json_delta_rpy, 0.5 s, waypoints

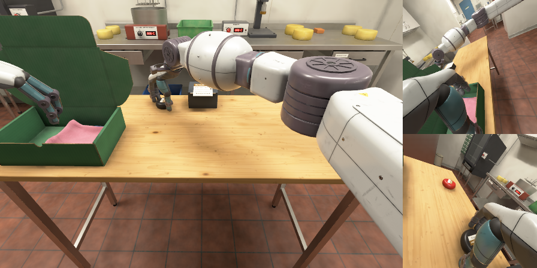R 995 164 24, 0 1 -100, 75 66 1, 80, tips 21 8 153, 30 108 155, 6 109 155. L 635 404 166, 1 0 -100, -45 89 0, 95, tips 21 0 153, 30 -115 154, 6 -115 154. Base. Head 0 37. Camera 262 0 414, 80 0 -60, 0 -100 0

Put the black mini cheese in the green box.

{"right": {"position": {"x": 5.0, "y": -4.0, "z": 0.0}, "grip": 0.62, "thumb": {"thumb_x": 0.0, "thumb_y": 4.0, "thumb_z": 0.0}, "index": {"index_x": 0.0, "index_y": -3.0, "index_z": 0.0}, "middle": {"middle_x": 0.0, "middle_y": -4.8, "middle_z": 0.0}}, "left": {"position": {"x": 0.0, "y": 0.1, "z": -0.1}, "thumb": {"thumb_x": 0.1, "thumb_y": -0.8, "thumb_z": 0.0}, "index": {"index_x": -0.1, "index_y": 0.1, "index_z": -0.1}, "middle": {"middle_x": 0.1, "middle_y": 0.5, "middle_z": 0.0}}}
